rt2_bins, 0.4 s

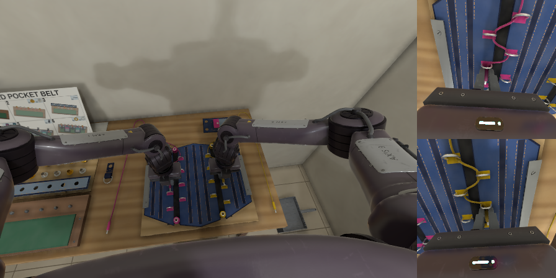R 433 -103 869, 0 0 -100, 1 -100 0, 8. L 430 114 871, -1 0 -100, 0 -100 0, 8. Base. Camera 128 -8 1590, 56 -7 -82, -12 -99 0

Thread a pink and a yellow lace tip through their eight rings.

0 130 144 148 128 128 128 254 131 112 148 128 128 128 255 128 128 128
